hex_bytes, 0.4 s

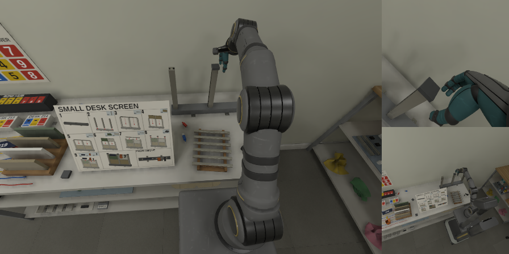R 139 409 629, 0 100 3, -7 -3 100, 43, tips 13 12 105, 17 67 106, 3 67 105. Base. Camera 694, 0 81 59, 100 0 0

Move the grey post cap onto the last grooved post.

9268037F080080080077F800800800800800800800800800800800800
